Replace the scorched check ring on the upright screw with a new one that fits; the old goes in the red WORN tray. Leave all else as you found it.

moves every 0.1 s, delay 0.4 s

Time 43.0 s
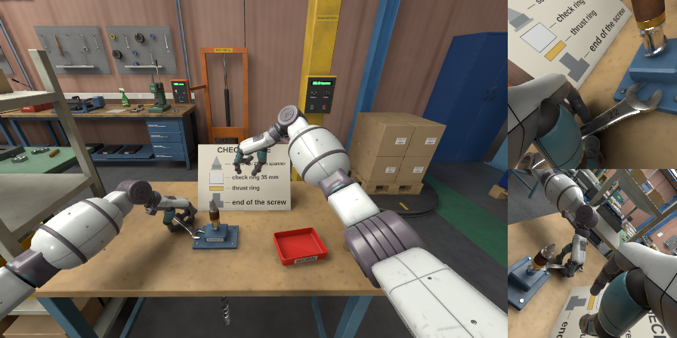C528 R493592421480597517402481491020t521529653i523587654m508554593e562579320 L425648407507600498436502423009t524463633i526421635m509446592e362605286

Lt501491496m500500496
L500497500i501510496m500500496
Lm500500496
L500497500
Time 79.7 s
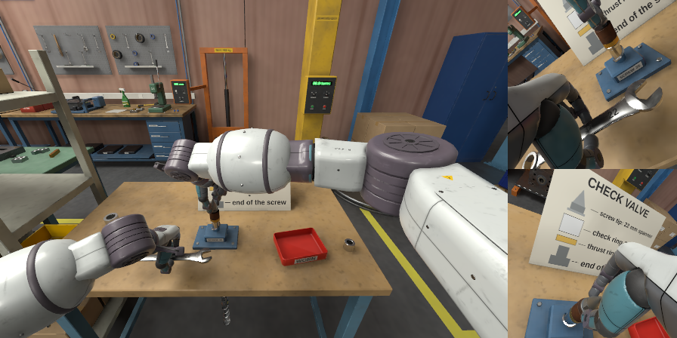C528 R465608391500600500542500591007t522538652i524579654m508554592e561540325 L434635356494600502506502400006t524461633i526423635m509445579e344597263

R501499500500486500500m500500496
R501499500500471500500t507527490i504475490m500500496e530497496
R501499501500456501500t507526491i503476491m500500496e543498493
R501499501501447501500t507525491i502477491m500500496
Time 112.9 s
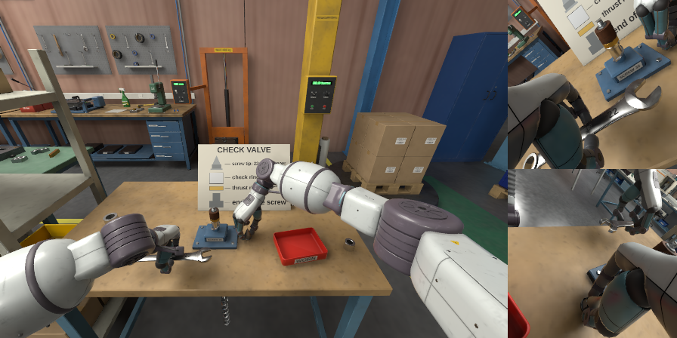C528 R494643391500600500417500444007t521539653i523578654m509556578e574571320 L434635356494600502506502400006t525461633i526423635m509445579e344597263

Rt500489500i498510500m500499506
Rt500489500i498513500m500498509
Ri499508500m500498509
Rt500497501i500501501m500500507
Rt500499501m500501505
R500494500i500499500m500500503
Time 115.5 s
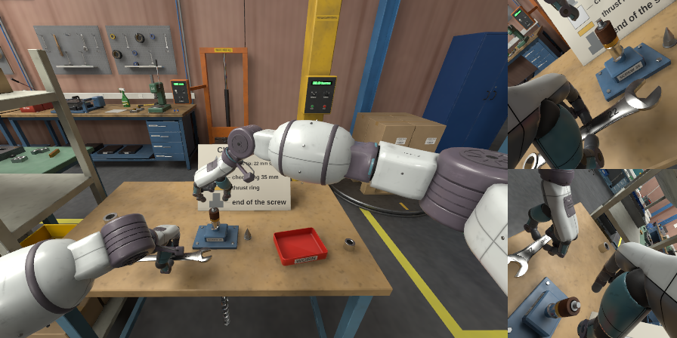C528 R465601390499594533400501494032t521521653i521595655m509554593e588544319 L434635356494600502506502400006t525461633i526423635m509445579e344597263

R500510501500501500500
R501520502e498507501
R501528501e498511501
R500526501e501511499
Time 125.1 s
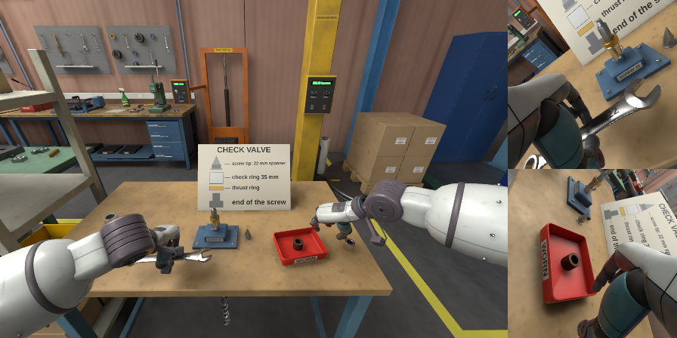C528 R566629378517594530414500551033t521521653i522595655m509554593e651551266 L434635356494600502506502400006t525461633i526423635m509445579e344597263

R511500500
R505499501
hold
R500500500
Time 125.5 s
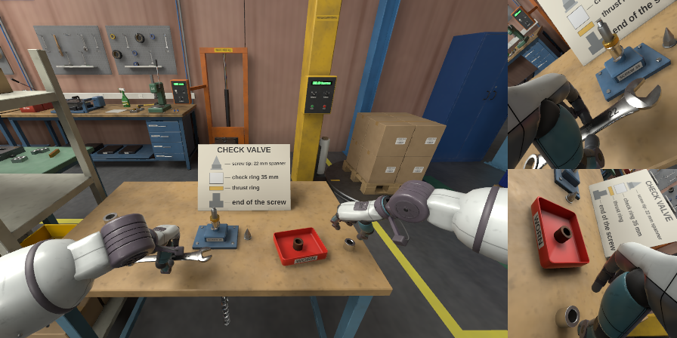C528 R583629379520594527420499560033t521521653i522595655m509554593e655552259 L434635356494600502506502400006t525461633i526423635m509445579e344597263

hold
R499505498
R497514496
R496523495
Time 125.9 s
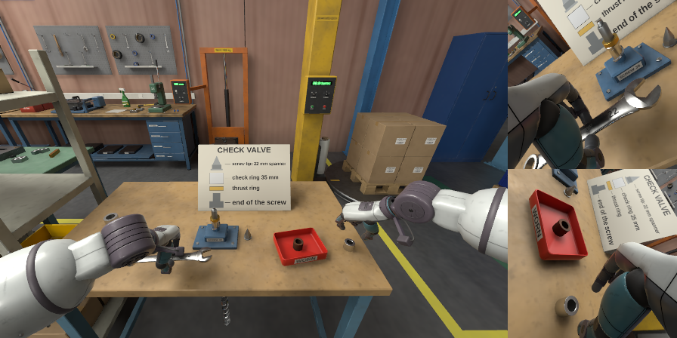C528 R586629379521594527421500562033t521521653i522595655m509554593e656551258 L434635356494600502506502400006t525461633i526423635m509445579e344597263

R498527497
R499524499
R500519500
R499510500
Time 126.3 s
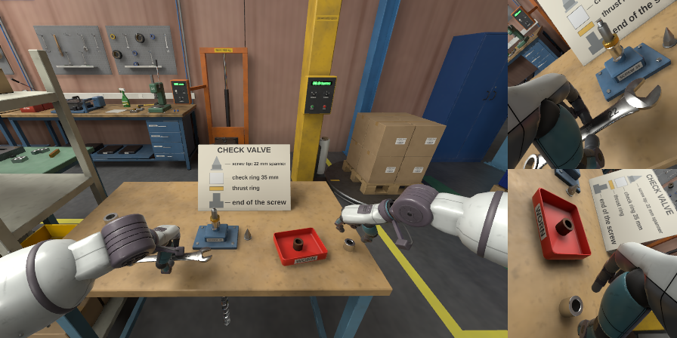C528 R585633378521594527421500562033t521521653i522595655m509554593e656552258 L434635356494600502506502400006t525461633i526423635m509445579e344597263

R500504499
hold
Rt500501500i500499500
Rt500504500i500496500
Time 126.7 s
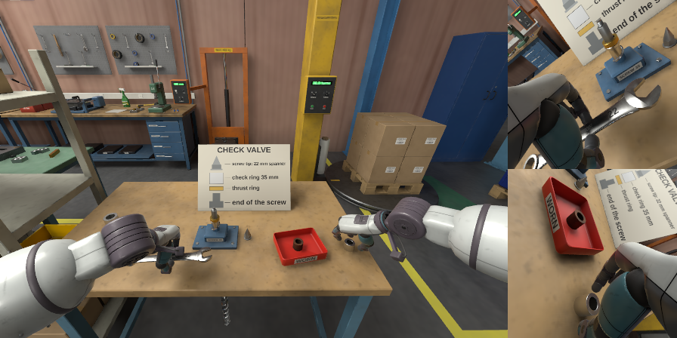C528 R585641378521594527421500562033t521521653i522595655m509554593e655556258 L434635356494600502506502400006t525461633i526423635m509445579e344597263

Rt500507500i501493500
Rt500510500i501490500
R500500500t500511500i501489500
Ri500495500
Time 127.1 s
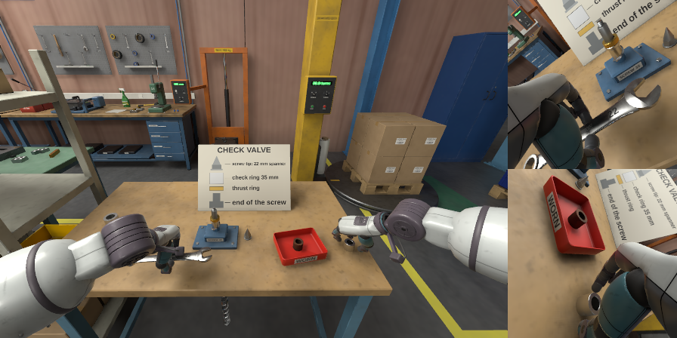C528 R585642378521594527421500562032t521521653i522594655m509554593e655557259 L434635356494600502506502400006t525461633i526423635m509445579e344597263

Rt500498500i500499500
Rt501510497i502487496m500500498
Rt502522493i504475492m500499496
Rt503530490i505470489
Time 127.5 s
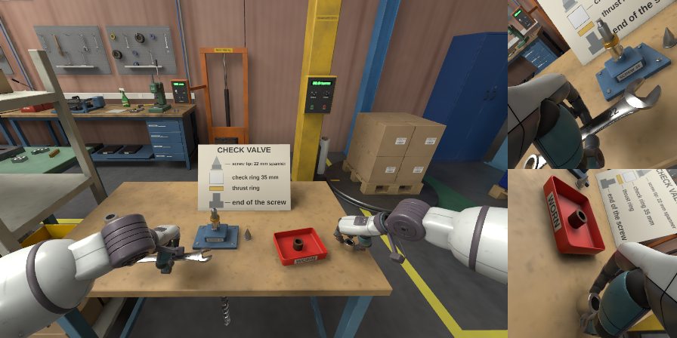C528 R585642378521594527421500562016t521532653i523584655m509554593e655557259 L434635356494600502506502400006t525461633i526423635m509445579e344597263

Rt503530490m500500496
R500498500i505470489m500500496
R500495500t503526492i505473491m500500496
R500490500t502519495i503479494m500500496e501493500
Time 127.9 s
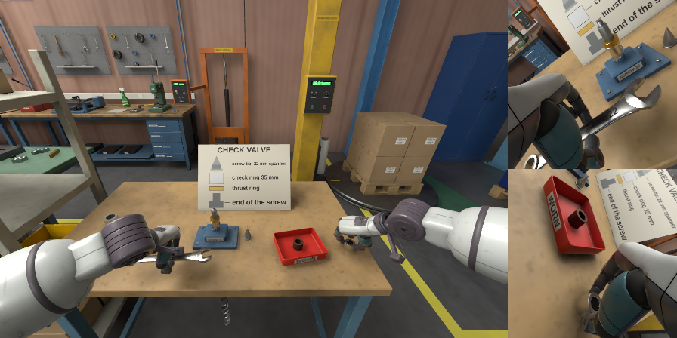C528 R585642378521594527421500562014t522533653i523581654m509553590e655557258 L434635356494600502506502400006t525461633i526423635m509445579e344597263

R500487500t501512498i502486497m500500496
R500486500t501512497m500500496
R500487499i502487497m500500496
R500491500t501515496i502485496m500501497
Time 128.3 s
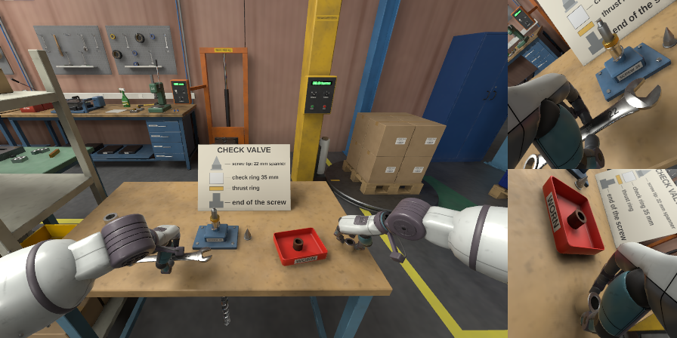C528 R585641378521594527421500562013t522533652i524582654m509553585e655557258 L434635356494600502506502400006t525461633i526423635m509445579e344597263

Rt502517496i503483495 Lt500490496
Rt502519495i503481494m500502499
Rt502521494i503479493
Rt503525493i504476492
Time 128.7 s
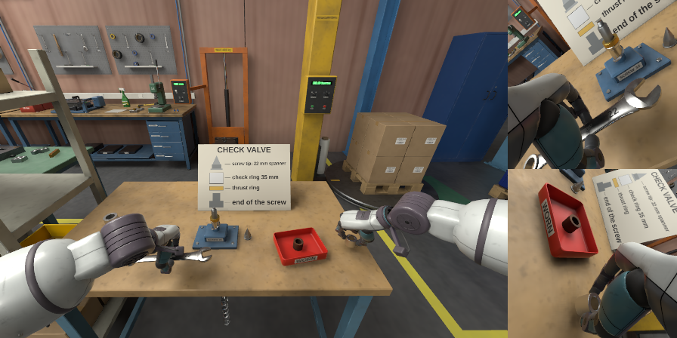C528 R585636377521594527421500562014t521532653i523582655m509554580e656554258 L434635356494600502506502400006t525461633i526423635m509445579e344597263

R497494499i504476492
R493486500500499500500t503526492i504475491
R481480502500497500500i504475492
R466481503499494501500e491492518
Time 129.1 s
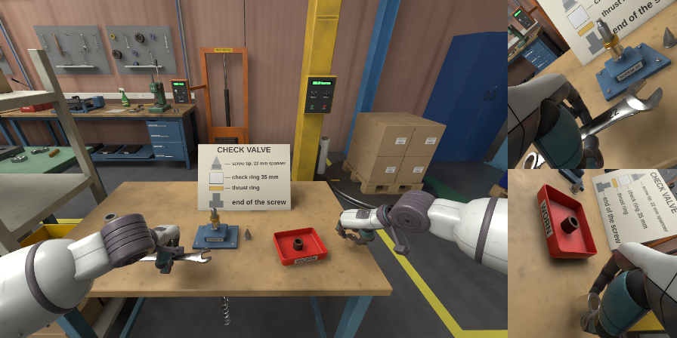C528 R585635378521594527421500562015t521533653i523581654m509556578e656554258 L434635356494600502506502400006t524461633i526423635m509445579e344597263

R453484503499492501500e487493525
R449483505499491500500t503524493i504476492e485493527
R447483505499491500500e482495530
R447481505500491500500t503522494i504477493e480494531
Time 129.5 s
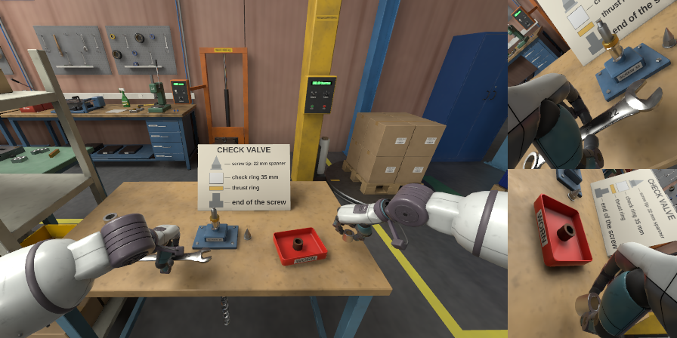C528 R580630378520594528420500559015t522533653i523581654m509556578e655552259 L434635356494600502506502400006t524461633i526423635m509445579e344597263

R447483504499491501500e479495530
R447481505500491501500e477494531
R447482505500491501500t502521494i503478493e475493531
R447485504500491500500i503479493e473495531
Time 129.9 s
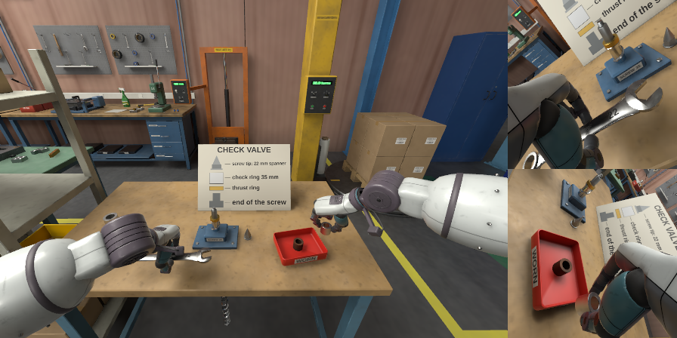C528 R559623380516594529413500549014t522533653i523581655m509556578e649550270 L434635356494600502506502400006t524461633i526423635m509445579e344597263

R447481505500491500500e472493530
R447482504500491501500e470494530
R447483505500491501500i503478493e469494529
R447481505501491501500e468494528
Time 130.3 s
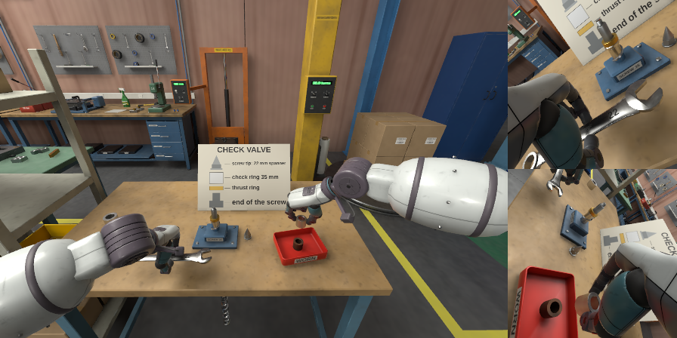C528 R537617382512595530407500537015t522533653i523581655m509556578e640547283 L434635356494600501506502400006t524461633i526423635m509445579e344597263

R448483505501491500500e465495528
R447483504501491500500e464496527
R447481505501491500500e462494526
R447483504501491500500e462496524
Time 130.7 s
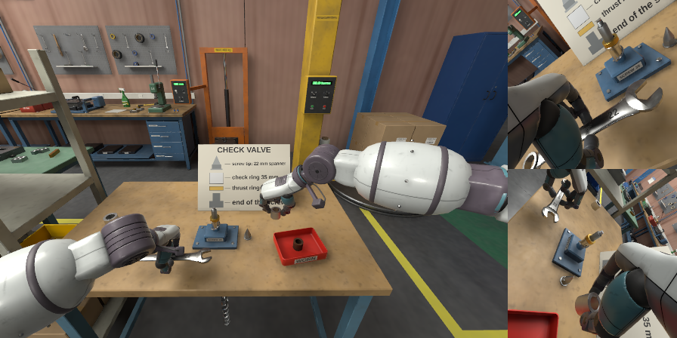C528 R515609385508595531403500525015t522533653i523581654m509556578e628545295 L434635356494600502506502400006t524461633i526423635m509445579e344597263

R447483505501491500500e461496522
R447485505501491500500e459497521
R451489504501491501500e460499519
R456494504501493501500
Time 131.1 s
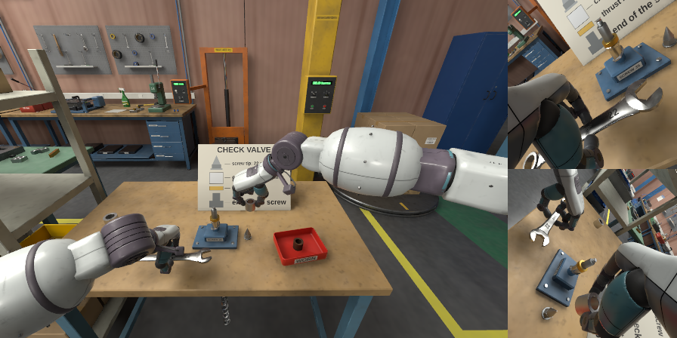C528 R494602387504594533401500513015t522533653i523581654m509556578e613542306 L434635356494600501506502400006t524461633i526423635m509445579e344597263

R467500503501495500500
R478507502501496500500
R489512501
R496514500
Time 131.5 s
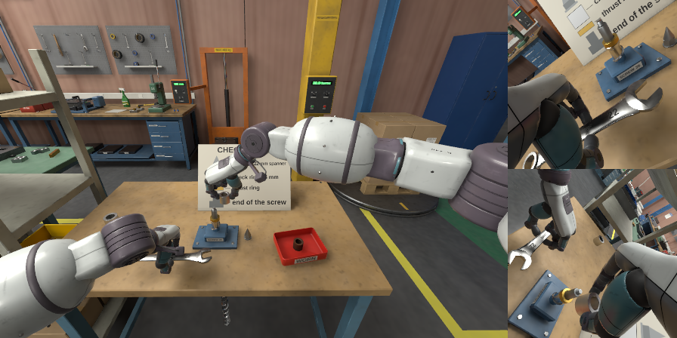C528 R475598389500594534400500502015t522533653i523581654m509556578e597541315 L434635356494600502506502400006t524461633i526423635m509445579e344597263

R500510500
hold
hold
R500499499
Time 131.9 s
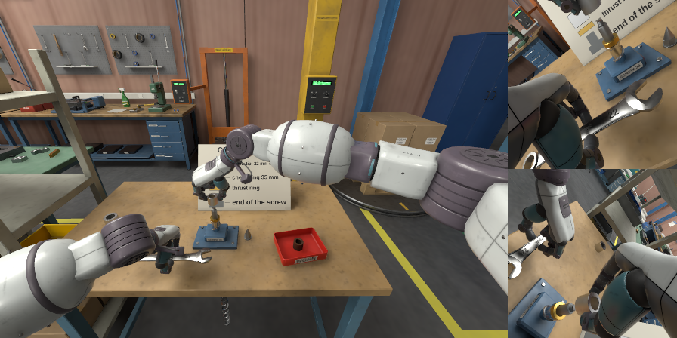C528 R464601390498594534400500496015t522533653i523581654m509556578e588544319 L434635356494600502506502400006t524461633i526423635m509445579e344597263

hold
hold
R501502499
R501504499
R500505499
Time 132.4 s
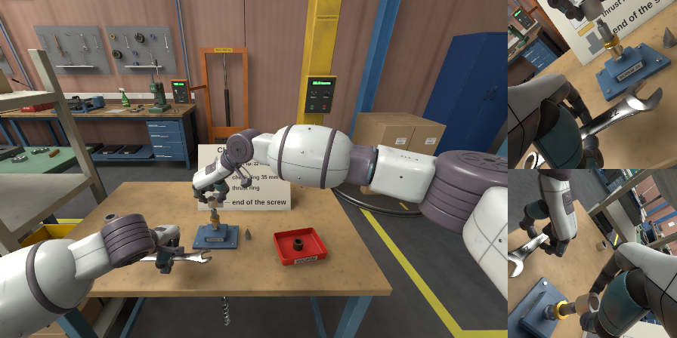C528 R464603390498594535400500496015t522533653i523581654m509556578e588546319 L434635356494600502506502400006t524461633i526423635m509445579e344597263

R500505499
R500506499e499499501
R500506500
R500505500
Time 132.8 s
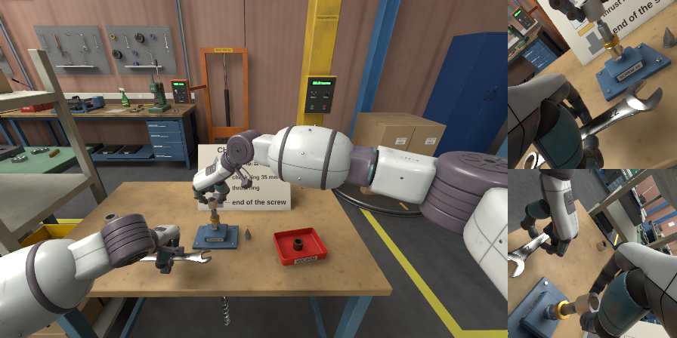C528 R464604390498594535400500496015t522533653i523581654m509556578e588546319 L434635356494600502506502400006t524461633i526423635m509445579e344597263

R500505500
R500506500
R500506500
R500506499
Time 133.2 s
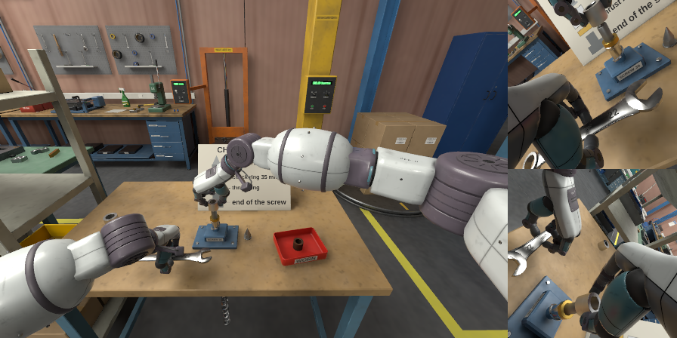C528 R464606390498594535400500496015t522533653i523581654m509556578e588546318 L434635356494600502506502400006t524461633i526423635m509445579e344597263

R501506499
R501505499
R500505500
R500505500
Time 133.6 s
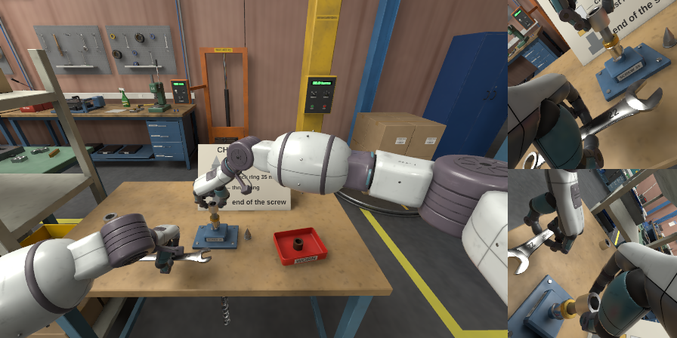C528 R464608390498594535400500496015t522533653i523581654m509556578e588548319 L434635356494600502506502400006t524461633i526423635m509445579e344597263

R500506499 Lt502490495
R500505499
R500506499
R500505499
